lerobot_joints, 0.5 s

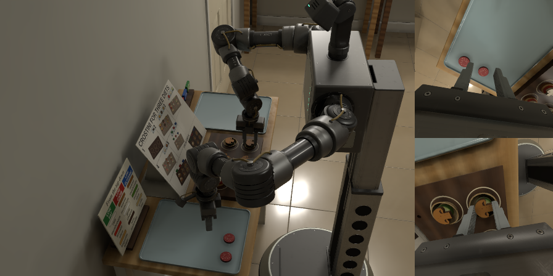R joints 88 10 -116 128 -71 -18 121, 336 -109 50, 0 -1 -100, -100 9 -1, 33. L joints 107 56 -121 114 -71 1 -19, 451 396 135, 0 0 -100, 25 -97 0, 42. Torso joints 860. Base. Camera 275 1379 1346, 12 -75 -65, -99 -12 -5
{"right_j1.pos": 87.7, "right_j2.pos": 9.8, "right_j3.pos": -115.8, "right_j4.pos": 128.3, "right_j5.pos": -70.7, "right_j6.pos": -17.8, "right_j7.pos": 121.2, "right_grip.pos": 30, "left_j1.pos": 106.6, "left_j2.pos": 55.7, "left_j3.pos": -120.9, "left_j4.pos": 114.4, "left_j5.pos": -70.7, "left_j6.pos": 1.2, "left_j7.pos": -19.1, "left_grip.pos": 38, "t1.pos": 860.3, "forward.pos": 0.0, "left.pos": 0.0, "turn_left.pos": 0.0}

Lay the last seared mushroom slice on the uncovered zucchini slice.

{"right_j1.pos": 87.7, "right_j2.pos": 9.9, "right_j3.pos": -115.8, "right_j4.pos": 128.1, "right_j5.pos": -70.7, "right_j6.pos": -17.8, "right_j7.pos": 121.0, "right_grip.pos": 38, "left_j1.pos": 106.6, "left_j2.pos": 55.7, "left_j3.pos": -120.9, "left_j4.pos": 114.4, "left_j5.pos": -70.7, "left_j6.pos": 1.3, "left_j7.pos": -19.1, "left_grip.pos": 38, "t1.pos": 860.3, "forward.pos": 0.1, "left.pos": 0.0, "turn_left.pos": 0.0}
